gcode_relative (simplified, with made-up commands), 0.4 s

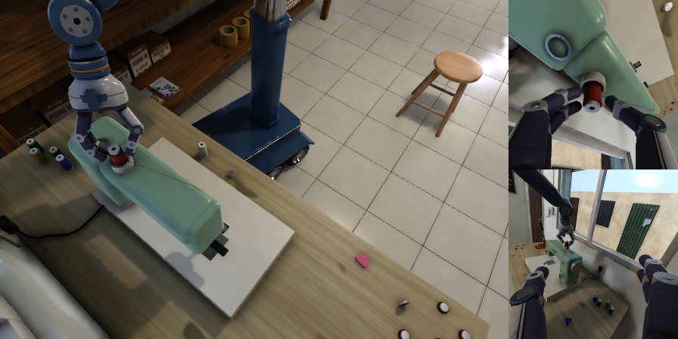R 556 -71 461, 56 82 -10, 81 -52 27, 126, tips 0 -75 146, 12 74 147, -12 74 147. L 685 437 319, 21 33 -92, -86 51 -1, 33, tips 0 26 145, 12 -25 147, -12 -25 146. Camera 709 879 813, -36 -41 -84, -78 62 3

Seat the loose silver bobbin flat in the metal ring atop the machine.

T2 G91 G1 X-31.4 Y1.6 Z42.4 A-0.2 B-0.5 C1.3 S33.6
